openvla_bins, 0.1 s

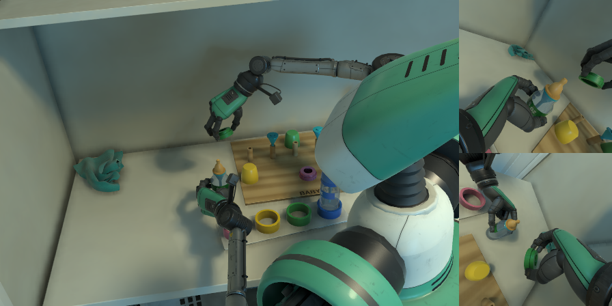R -16 -63 1297, -11 63 77, -84 36 -41, 43, tips 15 15 124, 24 73 126, 6 73 125, -10 41 57, -22 40 52. L -30 93 1290, 28 -26 92, 96 10 -26, 45, tips 16 -13 124, 25 -72 125, 8 -73 125, -10 -43 56, -22 -42 51. Base. Camera 883, -6 -82 -57

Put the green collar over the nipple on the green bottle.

125 135 116 128 117 120 75 128 128 128 128 128 128 128 128 128 128 128 128 128 128 128 128 128 128 128 128 128 80 128 128 128 128 128 128 128 128 128 128 128 128 128 128 128 128 128 128
